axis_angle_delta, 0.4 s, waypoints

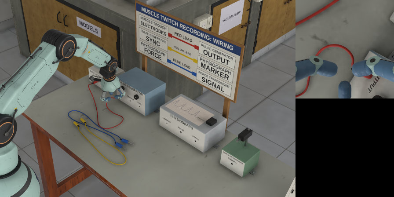R 638 158 60, 22 18 -96, 98 -1 22, 23, tips 0 -20 132, 17 10 133, -17 10 132. Base. Camera -457 -1175 1308, 57 57 -59, 71 -71 1

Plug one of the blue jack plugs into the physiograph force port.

position: -6.2 -1.5 2.9; rotation: -0.10 0.14 -0.99 19.4; gripper: 2.3; thumb: 0.0 0.0 0.1; index: 0.0 0.0 0.0; middle: 0.0 -0.1 0.0
base: 0.0 0.0 0.0
